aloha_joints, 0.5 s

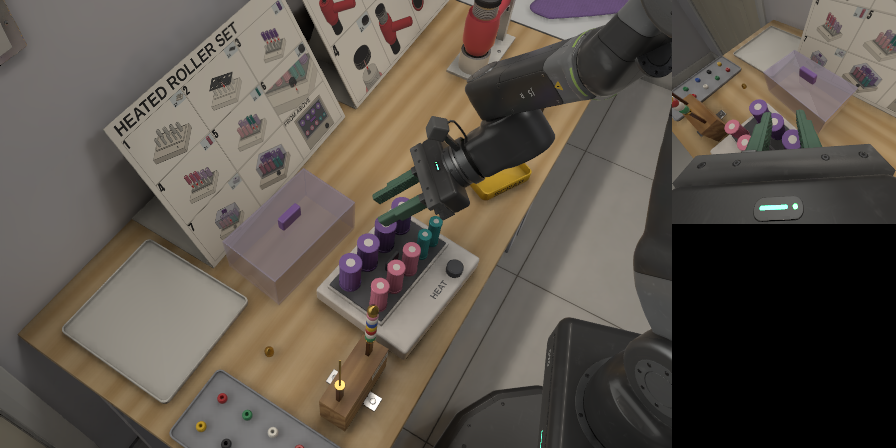R joints 45 35 104 76 51 53, 460 -189 168, 72 34 -60, 42 -91 0, 32. Torso joints 468. Base. Camera 382 358 943, 15 -53 -83, -96 -27 0
[0.790, 0.610, 1.819, 1.322, 0.886, 0.919, 0.29, 0.468, 0.000, 0.000, 0.000]

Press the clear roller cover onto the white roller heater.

[0.623, 0.879, 1.315, 1.028, 1.215, 1.048, 0.29, 0.468, 0.000, 0.000, 0.000]
